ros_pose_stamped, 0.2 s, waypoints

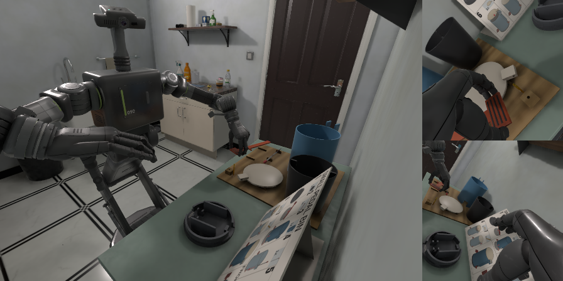R 509 -313 1140, 17 39 -91, 37 83 42, 96, tips 15 -12 123, 21 106 124, 4 106 125, -13 107 122, -28 104 102. L 450 241 928, 0 1 -100, -95 32 0, 54, tips 16 -10 125, 24 -80 126, 7 -80 126, -10 -42 56, -22 -41 51. Base. Camera 872 -477 1383, -56 70 -44, 78 63 1
right_pose: {position: {x: 0.5091, y: -0.3130, z: 1.1404}, orientation: {x: 0.202, y: 0.955, z: 0.211, w: 0.045}}
right_gripper: {position: 0.0960}
right_thumb: {thumb_x: 0.0150, thumb_y: -0.0121, thumb_z: 0.1231}
right_index: {index_x: 0.0211, index_y: 0.1057, index_z: 0.1242}
right_middle: {middle_x: 0.0040, middle_y: 0.1064, middle_z: 0.1253}
right_ring: {ring_x: -0.0125, ring_y: 0.1067, ring_z: 0.1216}
right_little: {little_x: -0.0281, little_y: 0.1044, little_z: 0.1022}
left_pose: {position: {x: 0.4505, y: 0.2408, z: 0.9280}, orientation: {x: -0.581, y: 0.814, z: 0.006, w: 0.004}}
left_gripper: {position: 0.0544}
left_thumb: {thumb_x: 0.0155, thumb_y: -0.0102, thumb_z: 0.1246}
left_index: {index_x: 0.0238, index_y: -0.0796, index_z: 0.1255}
left_middle: {middle_x: 0.0067, middle_y: -0.0796, middle_z: 0.1257}
left_ring: {ring_x: -0.0103, ring_y: -0.0418, ring_z: 0.0563}
left_little: {little_x: -0.0215, little_y: -0.0412, little_z: 0.0511}
base: {forward: 0.0000, left: 0.0000, turn_left: 0.000}

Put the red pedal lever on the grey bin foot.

right_pose: {position: {x: 0.5102, y: -0.3135, z: 1.1399}, orientation: {x: 0.201, y: 0.956, z: 0.210, w: 0.046}}
right_thumb: {thumb_x: 0.0149, thumb_y: -0.0120, thumb_z: 0.1231}
right_index: {index_x: 0.0211, index_y: 0.1056, index_z: 0.1243}
right_ring: {ring_x: -0.0126, ring_y: 0.1067, ring_z: 0.1216}
left_pose: {position: {x: 0.4502, y: 0.1892, z: 0.9281}, orientation: {x: -0.520, y: 0.854, z: 0.007, w: 0.008}}
left_gripper: {position: 0.0408}
left_thumb: {thumb_x: 0.0163, thumb_y: -0.0288, thumb_z: 0.1227}
left_index: {index_x: 0.0234, index_y: -0.0701, index_z: 0.1245}
left_middle: {middle_x: 0.0063, middle_y: -0.0700, middle_z: 0.1236}
left_ring: {ring_x: -0.0102, ring_y: -0.0434, ring_z: 0.0555}
left_little: {little_x: -0.0214, little_y: -0.0420, little_z: 0.0503}
base: {forward: 0.0000, left: -0.0002, turn_left: 0.000}
